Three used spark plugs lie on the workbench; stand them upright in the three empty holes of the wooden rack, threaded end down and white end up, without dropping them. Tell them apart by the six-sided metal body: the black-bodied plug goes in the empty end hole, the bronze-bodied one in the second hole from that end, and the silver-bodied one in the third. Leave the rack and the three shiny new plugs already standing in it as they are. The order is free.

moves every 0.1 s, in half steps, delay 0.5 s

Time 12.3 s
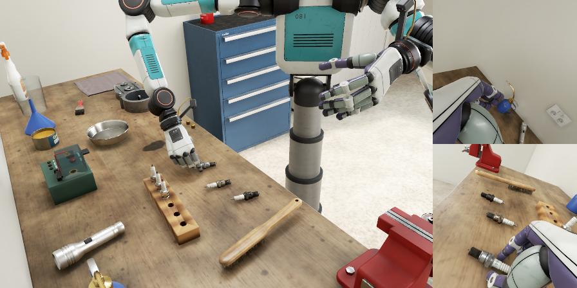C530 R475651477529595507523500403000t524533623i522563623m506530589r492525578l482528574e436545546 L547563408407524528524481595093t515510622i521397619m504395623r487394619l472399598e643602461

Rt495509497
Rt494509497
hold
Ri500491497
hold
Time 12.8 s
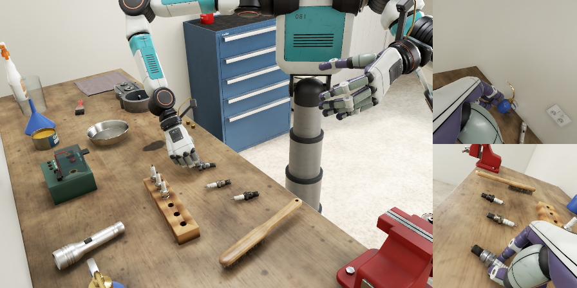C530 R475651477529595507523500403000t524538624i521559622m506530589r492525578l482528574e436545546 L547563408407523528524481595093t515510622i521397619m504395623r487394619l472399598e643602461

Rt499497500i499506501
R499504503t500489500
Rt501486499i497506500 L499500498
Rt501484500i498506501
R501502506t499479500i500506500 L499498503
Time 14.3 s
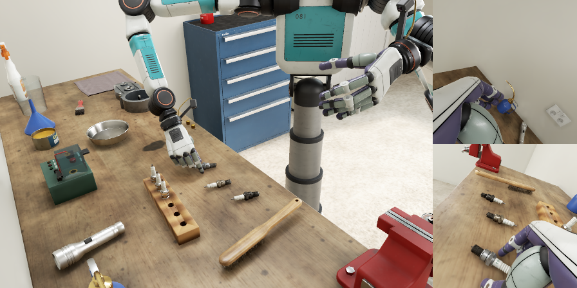C530 R475651477529595507522500403019t525518624i522575624m506530589r492525578l482528574e436545546 L547563408407523528524481595093t515510622i521397619m504395623r487394619l472399598e643602461

R498508501496514502500
R499508503496516502500
R500510500496514502500
R501510497t490506500
Rt492508500
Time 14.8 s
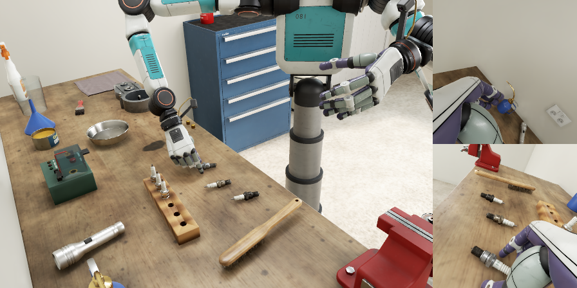C530 R476651476529595507520501402020t523516624i521573624m506530589r492525578l482528574e436544545 L547563408407523528524480595093t515510622i521397619m504395623r487394619l472399598e643602461

Rt493507500
Rt495508500
Rt496508500
Rt497508500e499518521
hold
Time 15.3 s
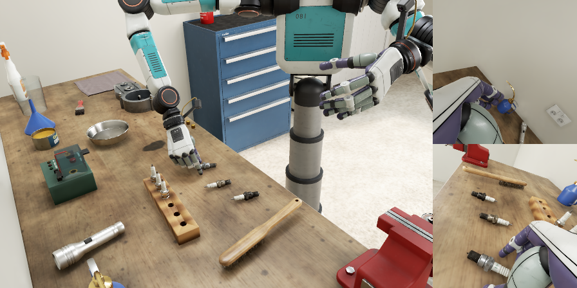C530 R476651475529596505510502401024t520512625i521573624m506530589r492525578l482528574e436542543 L547563408407523528524481595093t515510622i521397619m504395623r487394619l472399598e643602461

Rt496508500e499516516
hold
Re498514510
Rt495507500e497508504
R505508504e503502496
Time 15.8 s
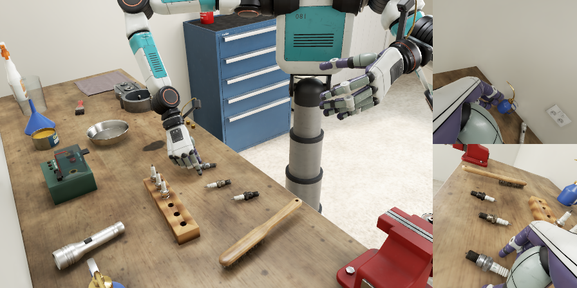C530 R475651475529596505511502401024t522512625i521573624m506530589r492525578l482528574e436542541 L547563408407523528524481595093t515510622i521397619m504395623r487394619l472399598e643602461

Re502500486
Rt495507500e502490470
Rt494507500e505482453
R502508504495500498500e508480444
R502502504495500491500t496506500e502492479
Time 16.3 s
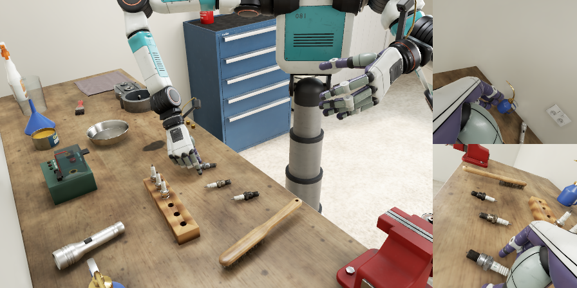C530 R475651476529596505511502401023t522513625i521573624m506530589r492525578l482528574e436540539 L547563408407523528524481595093t515510622i521397619m504395623r487394619l472399598e643602461

R496500505497500486500t498506500e497508513
R491504505499502485500t500505500
R494508505500500487500t503503500
R499506503500498491500t503502500
Rt504502500
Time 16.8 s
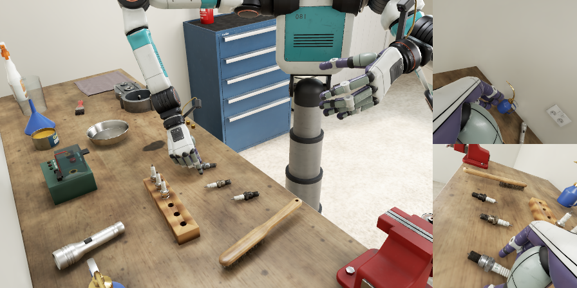C530 R476651476531595505511501401023t519513625i521573624m506530589r492525578l482528574e437534529 L547563408407523528524480595093t515510622i521397619m504395623r487394619l472399598e643602461

Rt504503500
Rt502503500
R500502500t498500499i500501500
Rt497504498i500488499
Rt495518498i500486498
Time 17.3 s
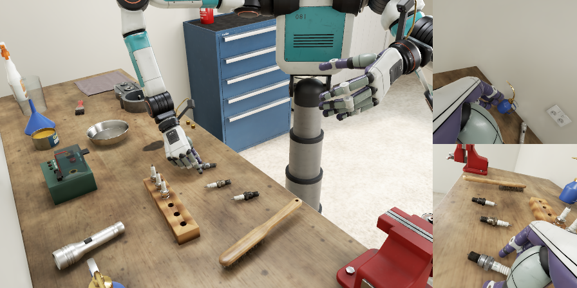C530 R475651476541591505511501401018t523518625i521573624m506530589r492525578l482528574e439534523 L547563408407523528524480595093t515510622i521397619m504395623r487394619l472398598e643602461

Rt493523498i500486498
Rt492520498i500487497
Rt492512498i500490497
Rt495507498i499490497
Rt497508498
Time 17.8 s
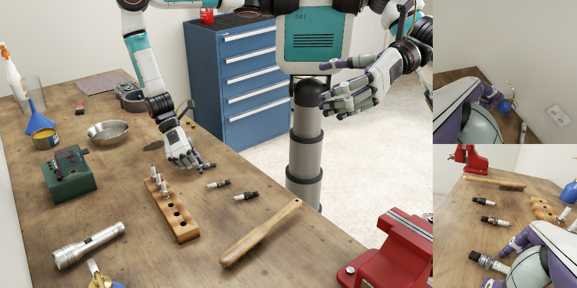C530 R476652476541591505511500401013t524521623i521567623m506530589r492525578l482528574e439534524 L547563408407523528524481595093t515510622i521397619m504395623r487394619l472398598e643602461

Rt499508498i499493498
Rt501507498
R496502502t503505498i500491497 L499500498
R498502501t504505498 L501500497
Rt505505499
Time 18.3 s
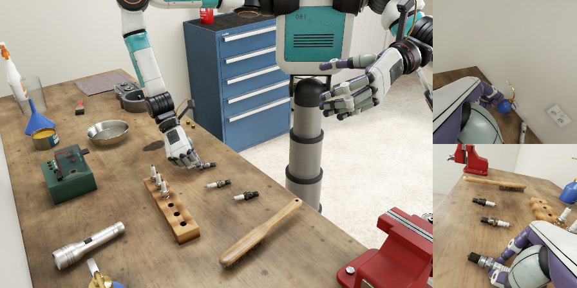C530 R476651476541591505511500401000t520535624i521557622m506530589r492525578l482528574e439534524 L547563408407523528524480595093t515510622i521397619m504395623r487394619l472398598e643602461

R501498502t504506498i499493498
R499484498500500504500t502507498i499494498
R497470495498502510500t498508498
R498466492497502513500
R496468493500500513500e490510586
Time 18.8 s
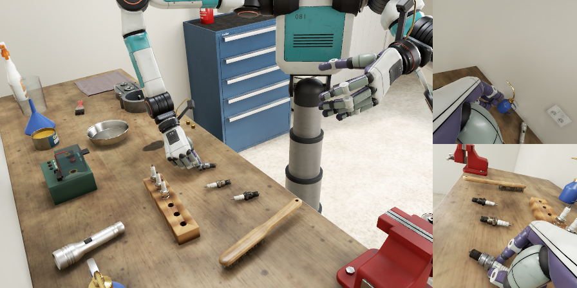C530 R476652476541591505511500401000t524535624i522556621m506530589r492525578l482528574e439534524 L547563408407524528524480595093t515510622i521397619m504395623r487394619l472399598e643602461

R497470490500500513500e491546619
R503470487499500512500e500554606
R503472480498498514500e503548563 Le500498500
R502470461498498528500e503554537
R501470441498500539500e507588528
